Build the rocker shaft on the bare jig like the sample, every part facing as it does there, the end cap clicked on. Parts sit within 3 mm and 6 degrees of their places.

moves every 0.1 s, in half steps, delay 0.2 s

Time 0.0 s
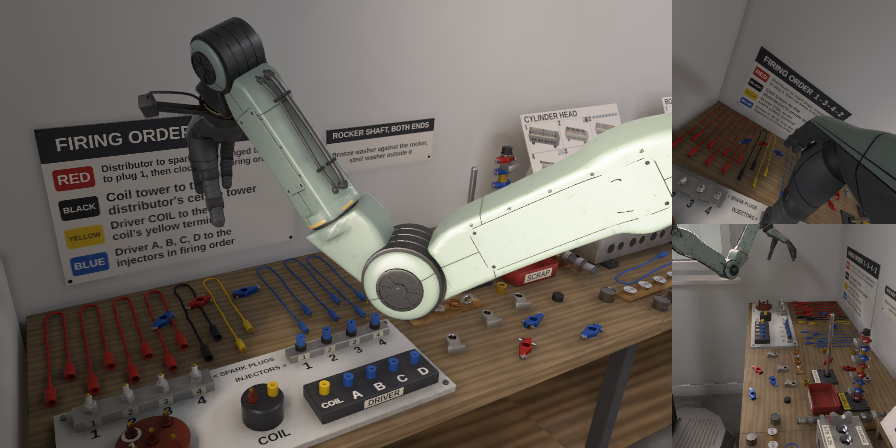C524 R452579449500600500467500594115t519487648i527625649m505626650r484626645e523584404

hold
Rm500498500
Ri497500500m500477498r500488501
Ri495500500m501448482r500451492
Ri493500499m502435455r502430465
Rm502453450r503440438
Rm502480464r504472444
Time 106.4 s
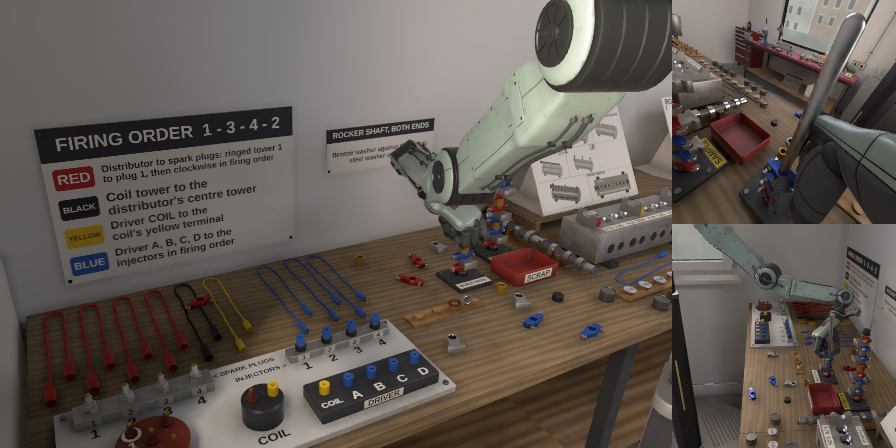C524 R582649556524594523570500429008t522536629i524573631m508552583r487548574e556577479

Rt500499500i500501500
Rt500498500i500502500
Rt500494501i499506500
Rt500490500i499509500m500500502r500500502
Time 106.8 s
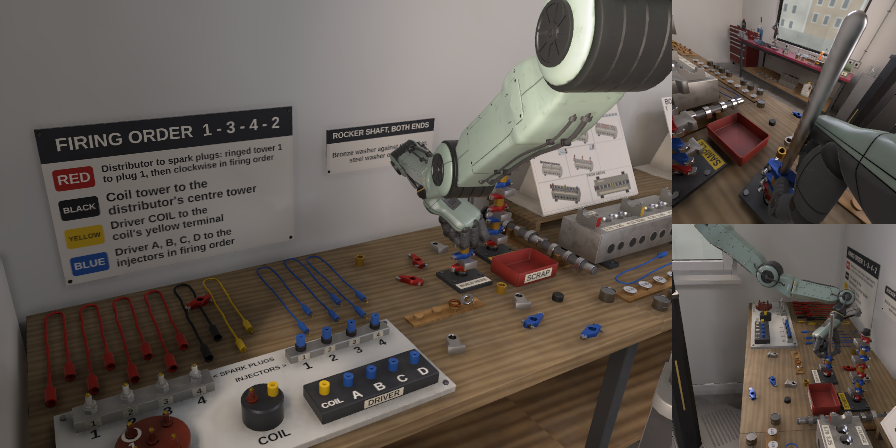C524 R582650556524594523569500428011t522534628i524575631m508552585r487548576e556576480

Rt500493500i499508500m500500503r500500503
Rt500498500m500500504r500500503
Rt500503500r500500502
R499486498
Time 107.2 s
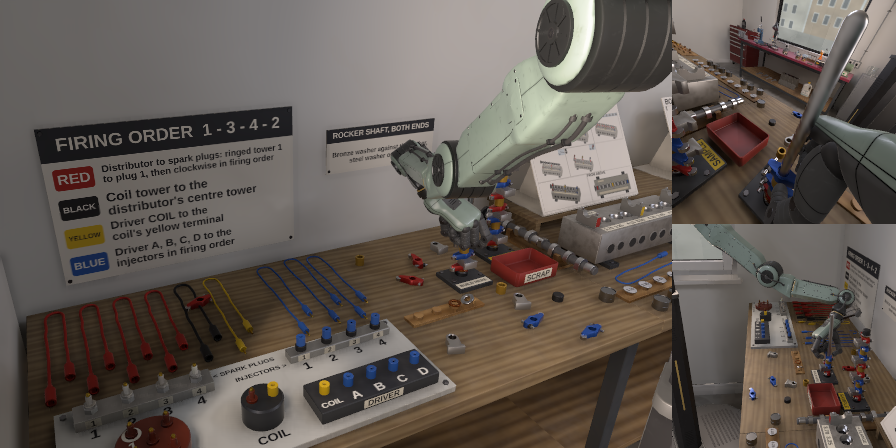C524 R582650556524594523569500428024t522525629i523584631m508552588r487548578e556576480

R495466494
R482462482
R468472468
R467486463500496500500
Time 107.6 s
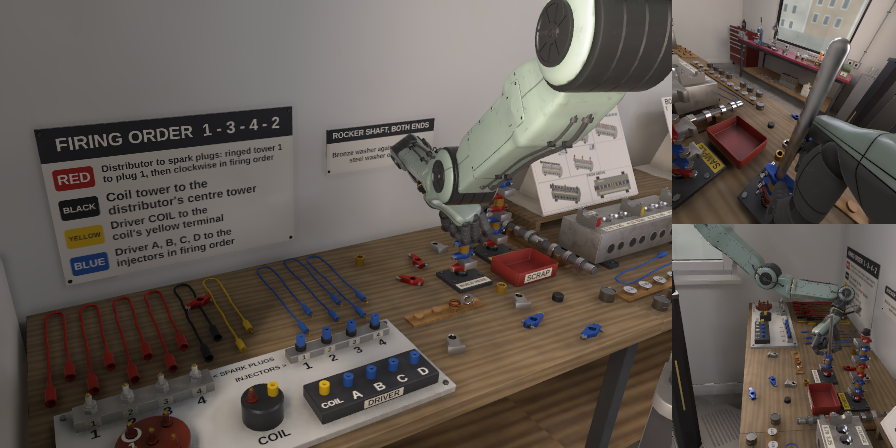C524 R580644554524594523569500428021t522528629i523585631m508552589r487548579e556580477

R477494466500490500500
R500502471498482499500
R522510475498474499500
R536514469500468500500
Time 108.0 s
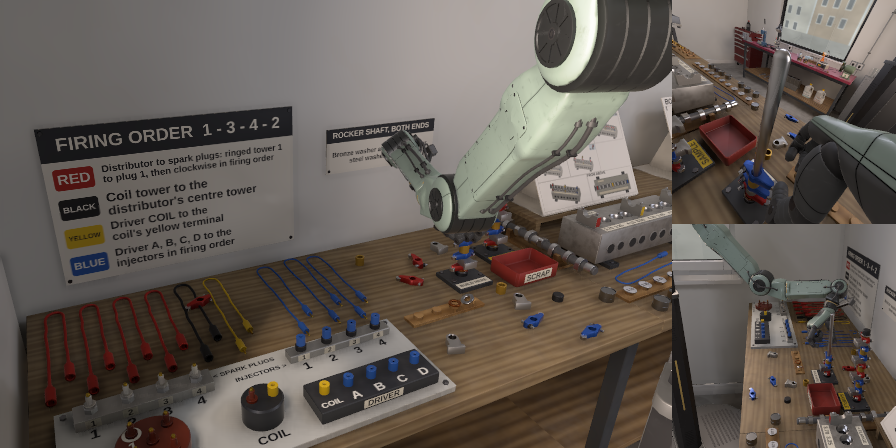C524 R576642547522594525575500434021t522528629i523585631m508552589r487548579e555590466

R545514461502466499500
R551518453502466499500
R552522451501466498500
R556528452501466498500
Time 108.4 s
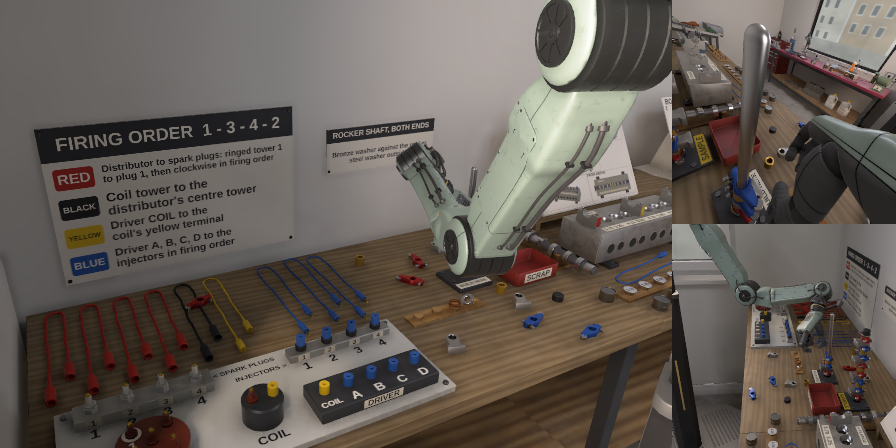C524 R585645539514594530589501455021t522528629i523585631m508552589r487548579e561602448

R560534453501466498500
R561538455502466499500
R559540455502466499500
R557540456502468499500
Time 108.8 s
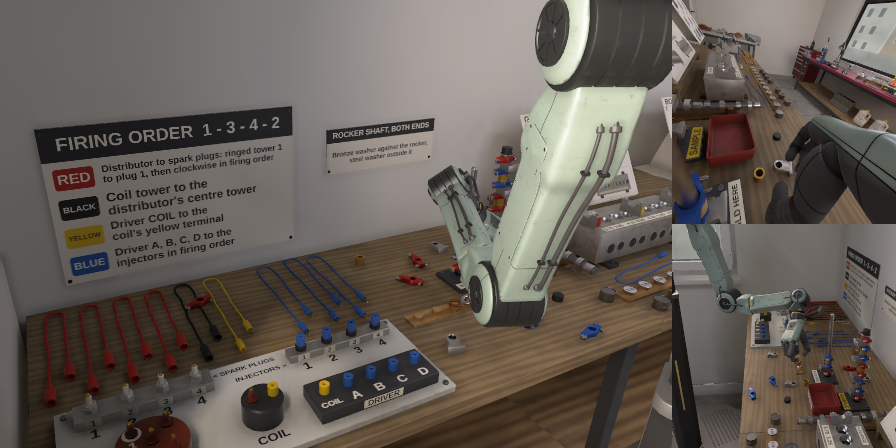C524 R598652529506594533598500480021t522528629i523585631m508552589r487548579e567611427

R553538461502470499500
R544530471501476498500
R531522480500484500500
R516514488500492500500
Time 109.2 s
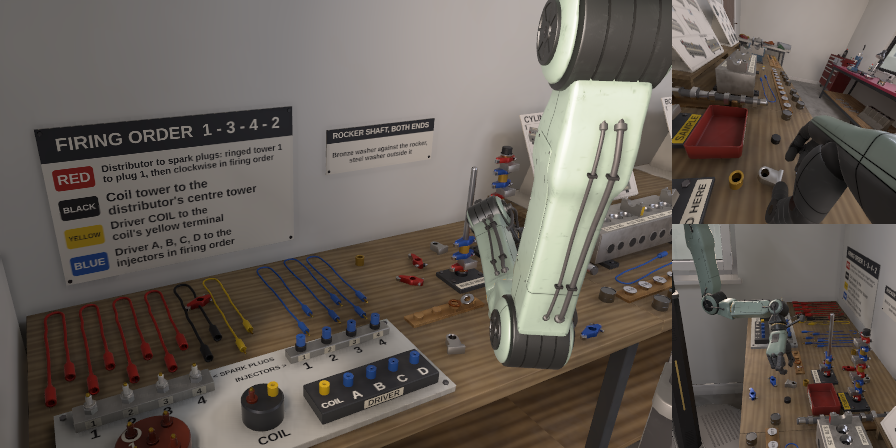C524 R609660521499594534600500503021t522528629i523585631m508552589r487548579e570614411

R506506495
hold
hold
hold
R499516516
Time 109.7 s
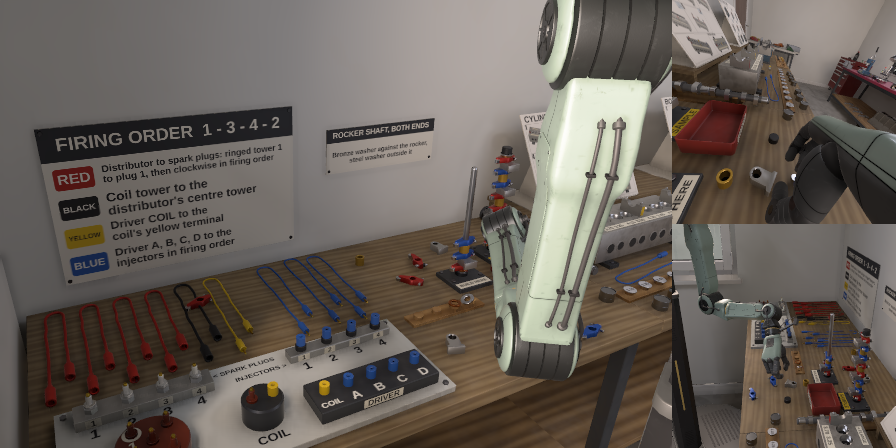C524 R611662519498594534600500507021t522528629i523585631m508552589r487548579e570614409

R497530530502502501500
R497536532
R498538529500502500500t500501500i500498500
R498534520t500505500i500495500
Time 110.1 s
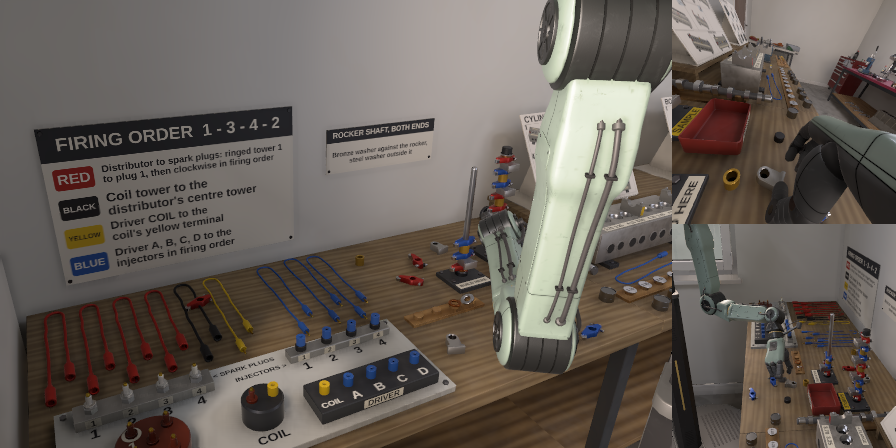C524 R611667524498594534600500506021t522528629i523585631m508552589r487548579e570613413

R499526512
R500514506i501495500
Rt500502500i501495500
Ri501495500
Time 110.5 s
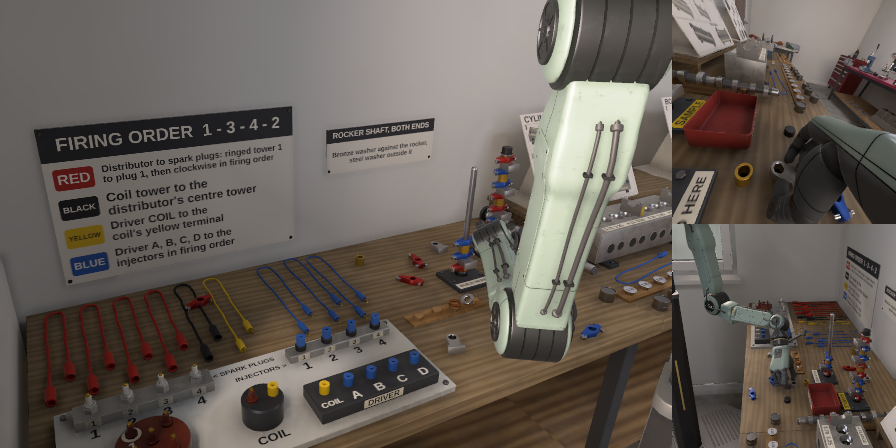C524 R610673528498594534600500505014t522532629i523580631m508552589r487548579e571613418

Rt500502500i500495500
Rt500503500i500499500
Rt500501499i500498499
Rt501503498i501496497m500500497r500501498
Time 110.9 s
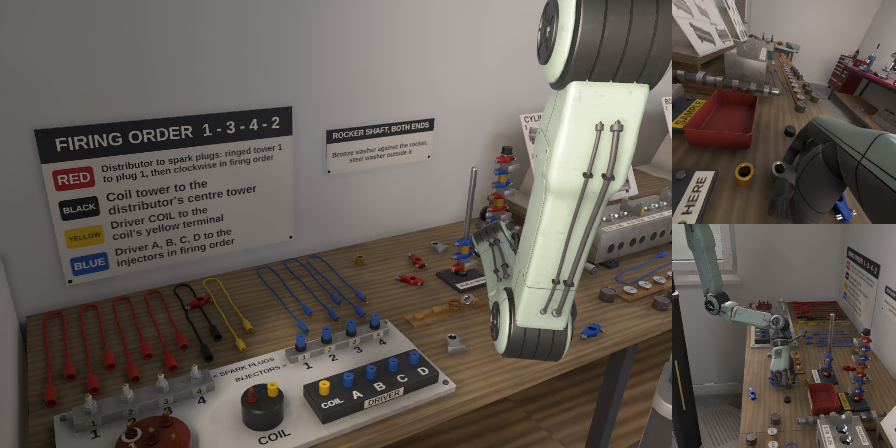C524 R611673528498594534600500505011t522534629i524575631m508552589r487548579e571613417

Rt500505497i501493496m500499496r500500496
R500496500
R498474499t500506498i501492497m500500496r500500497
R495448503m500500496r500500497
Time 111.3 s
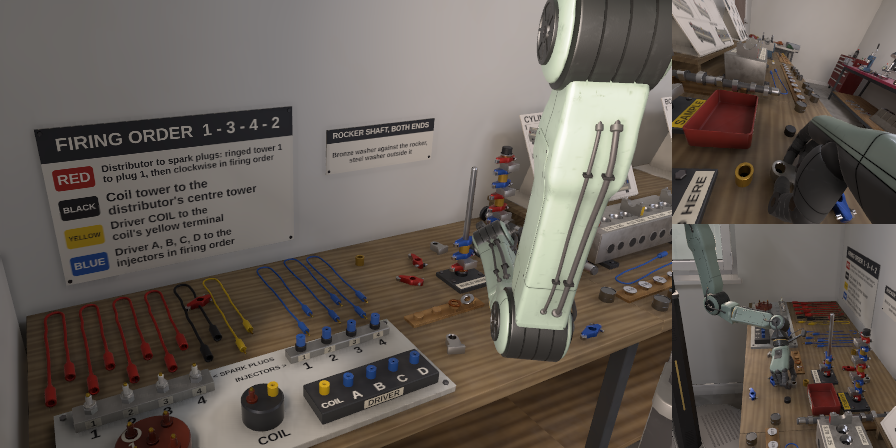C524 R611673528498594534600500505009t522535628i524575630m508551586r487548576e571613417

R491426510500496500500m500500496r500500497
R484414518500490500500m500500496r500501497
R478408525500486500500m500500496r500501497
R475406530500486500500
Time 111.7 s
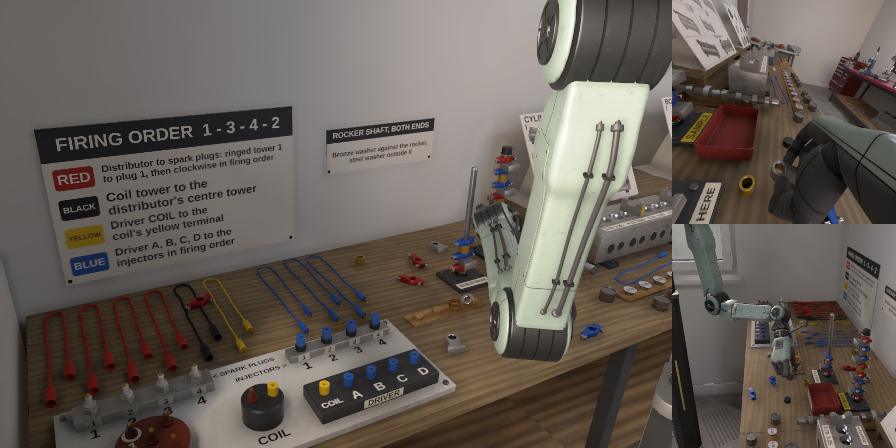C524 R608658530497594535600500509008t522536628i524575630m508551581r487549572e571613418

R472404531500486500500m500501497r500501497
R473404529500484500500
R475404530500484500500
R473406529499484502500m500502499r500501498
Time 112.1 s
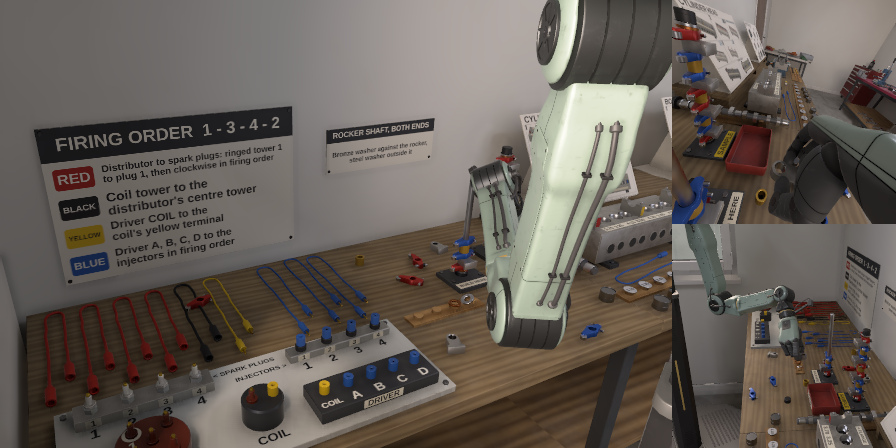C524 R602637536494594534598499520009t522536628i524575630m508552577r487550569e570611425

R472406531500484500500
R469408535498484499500
R466410538498484499500
R463414539500484500500
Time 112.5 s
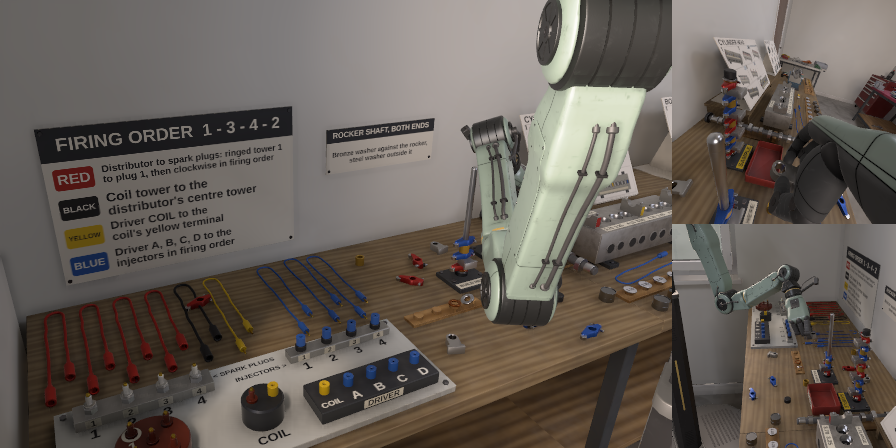C524 R596616543490594533595500532010t522536628i524575630m508554576r487551567e570608437

R459424542499484502500
R459436542499484502500
R467456534500488500500
R477474522502492501500
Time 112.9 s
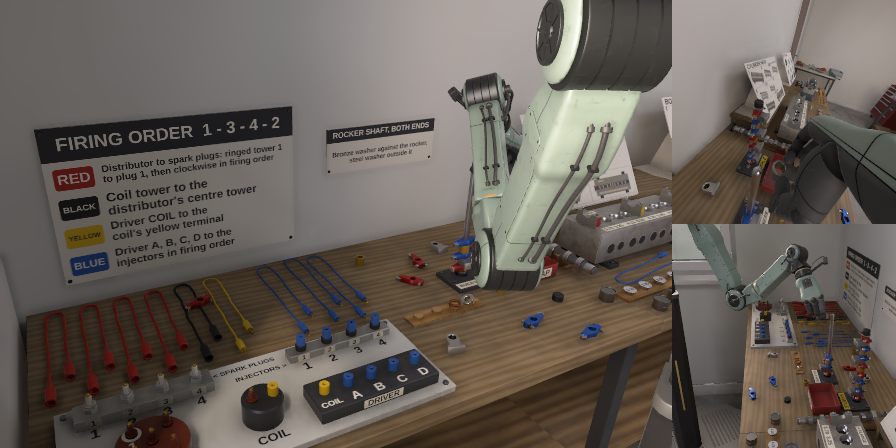C524 R587599552485594531590500543010t522536628i524575630m508554576r487551567e569601451

R488488511
R497496503
hold
hold
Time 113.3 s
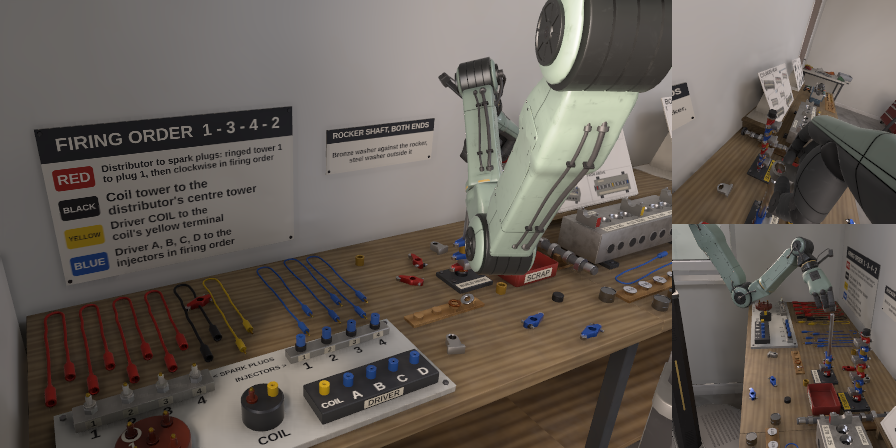C524 R583596555484594531589500546010t522536628i524575630m508554576r487551567e568599455

hold
R499514498
R499526498498502499500
R499530498
R498532499
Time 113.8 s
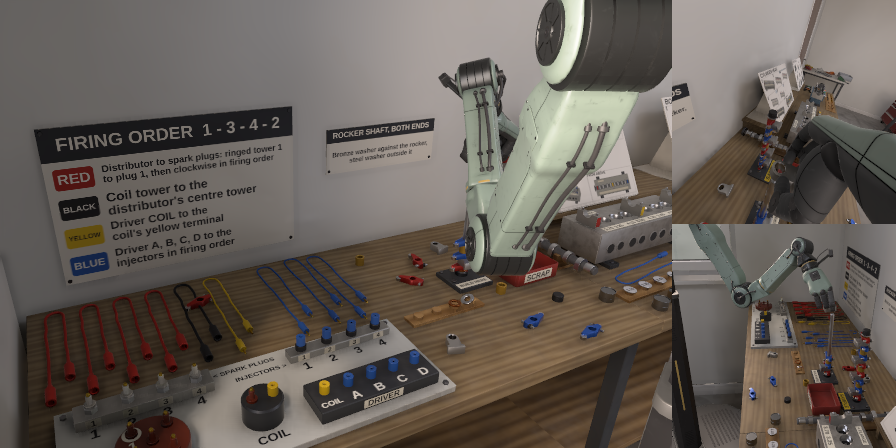C524 R583598555484594531589500546010t522536628i524575630m508554576r487551567e568600453

R498542499
R501552498
R501572498
R501588498
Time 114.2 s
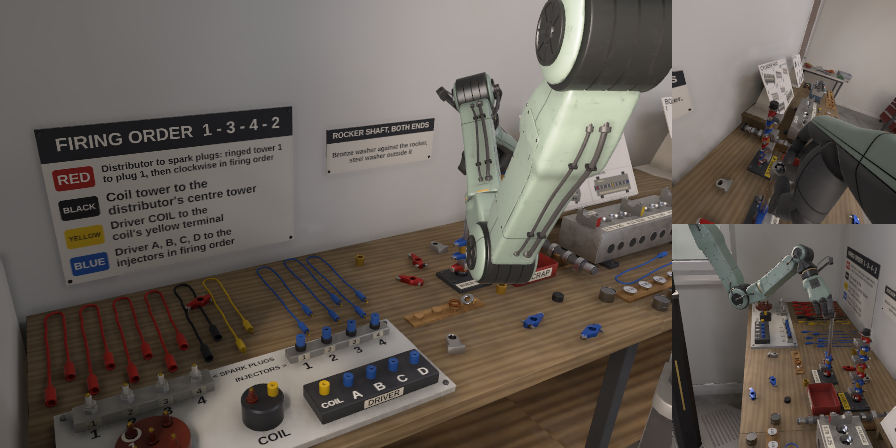C524 R583606555485594530589500545010t522536628i524575630m508554576r487551567e568603449

R501598498
R501598498
R501596498
R501590498t500504498i501494497
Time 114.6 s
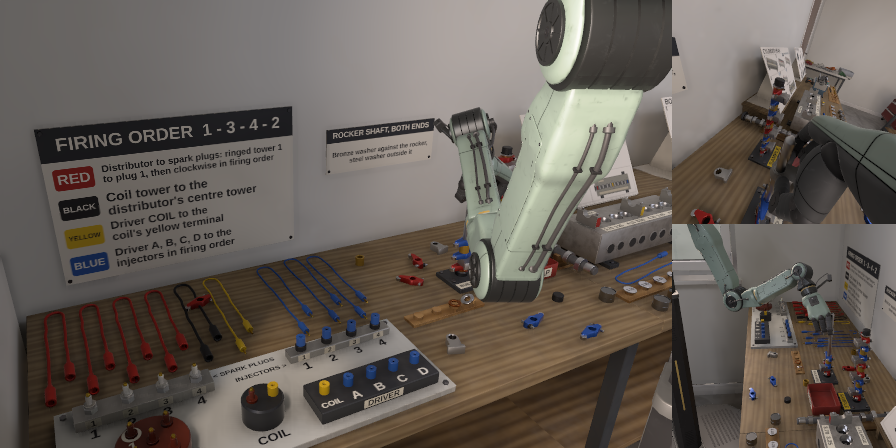C524 R583626555484594530589500545010t523536628i524575630m508554576r487551567e568606440

R501572498t500501499i500498499
R501548498t500499500i500501500
R501524498
Rt500499500i500501500
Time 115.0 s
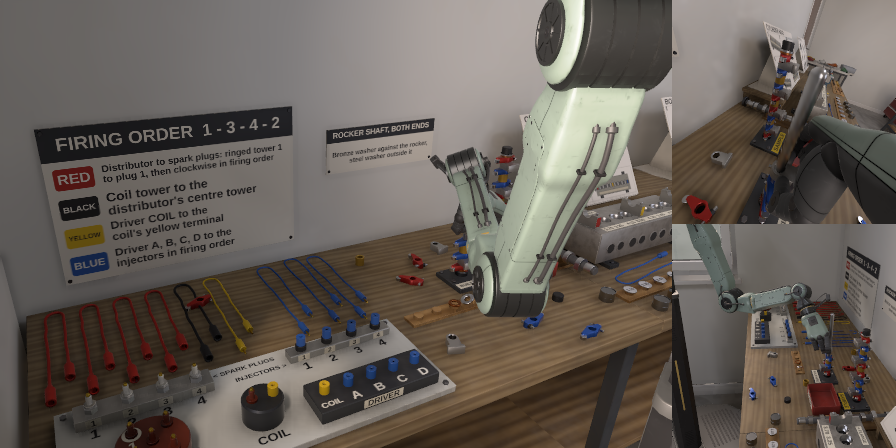C524 R583643555484594530589500545010t523536628i524575631m508554576r487551567e568608436

Rt500499500
Rt500496500i500503500
Rt500492501i499508499m500499504r500499504
Rt500493500m500498508r500497507
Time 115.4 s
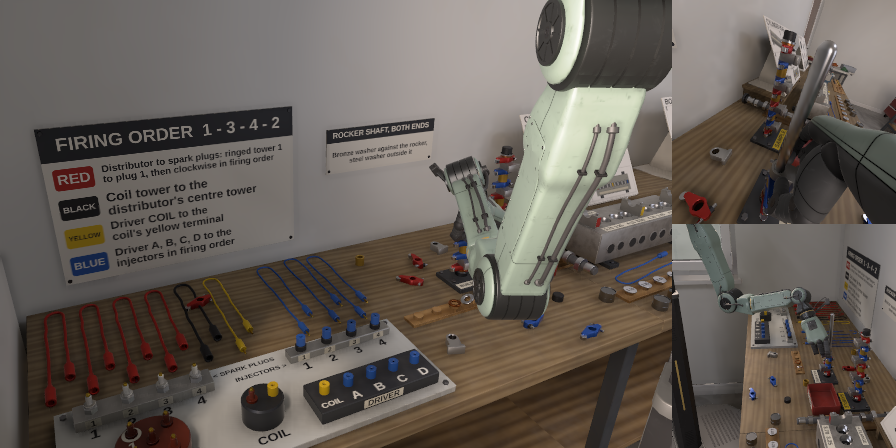C524 R583645555485594530589500545013t523534629i523577631m508554576r487551567e568608436

Rt499497500i499505500m500498509r500497508
Rm500499508r500499507
R500496500t500501500m500500506r500500505
R502478494t500501500r500500504
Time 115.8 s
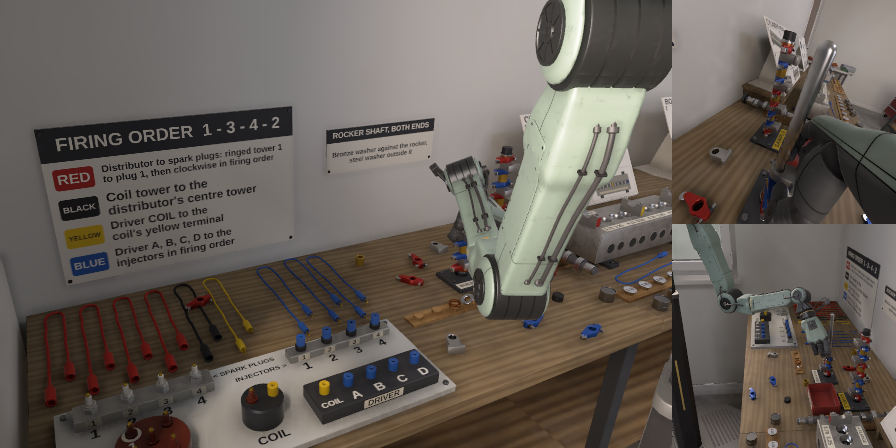C524 R583645555485594530589500545023t522527629i522585630m508552584r487548575e568608436

R506460487
R514464467
R518476447500502500500
R499484433500504500500
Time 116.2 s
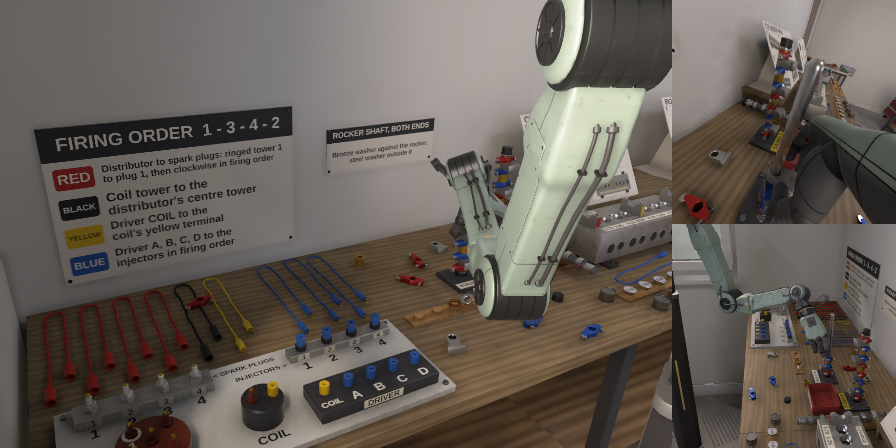C524 R584640553485594530589500545022t522528629i522585631m508552589r487548579e569609433

R471490427500506500500
R447496426500510500500
R433498430500512500500
R441500445498510499500
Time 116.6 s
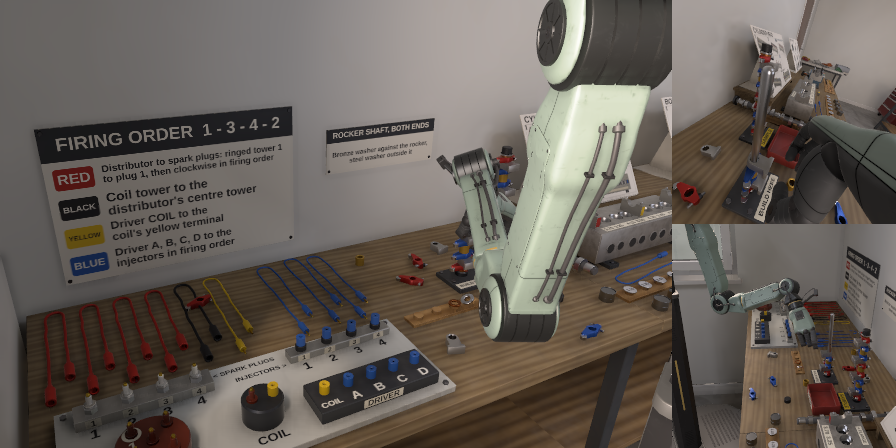C524 R582636538486594532591500542022t522528629i522585631m508552589r487548579e567612420

R457500462498506499500
R476500481
hold
R500502500
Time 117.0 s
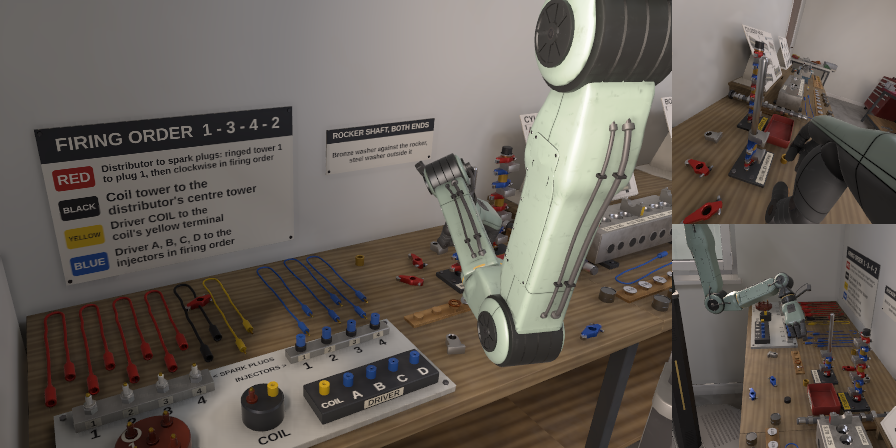C524 R571636527489594533593499536022t522528629i522585631m508552589r487548579e566613414

R500502500499500502500
hold
hold
R500508500e499508502
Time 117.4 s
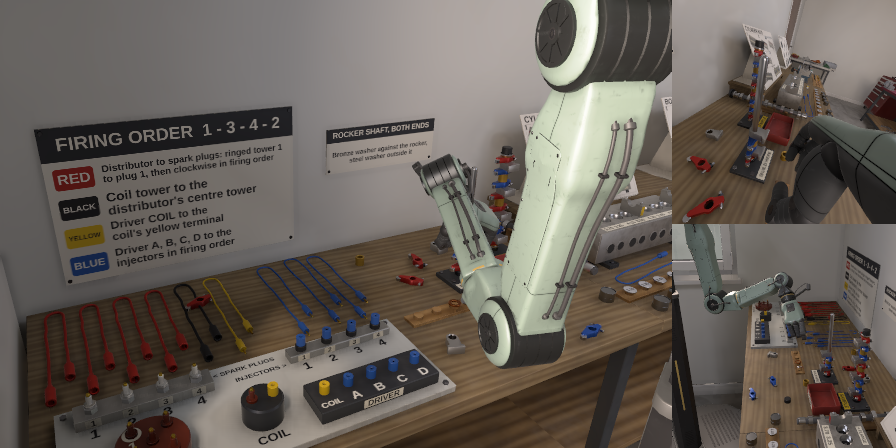C524 R570636527488594532593500536022t522528629i522585631m508552589r487548579e566613414

R500524500e499522502
R500538500e500536500
R500548500e501542498
R500550500e501542498
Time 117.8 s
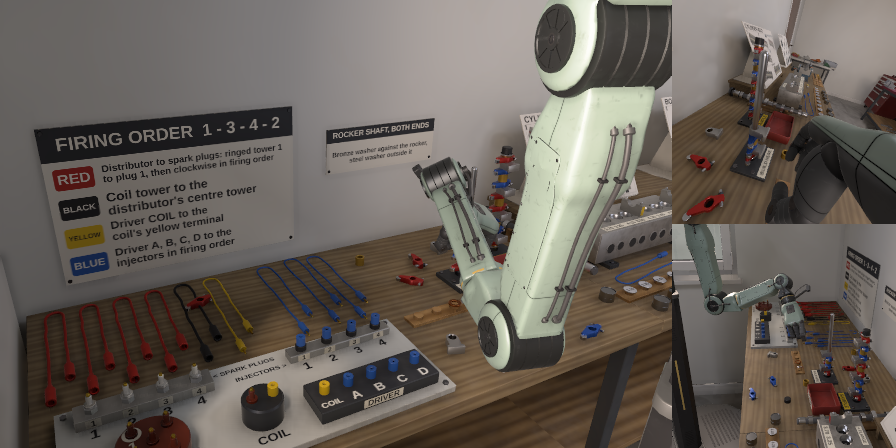C524 R571640527488594532593500536022t522528629i522585631m508552589r487548579e566618414

R500546500e500540500
R500540500e500540500
R500538500e499540502
R500538500e499540502
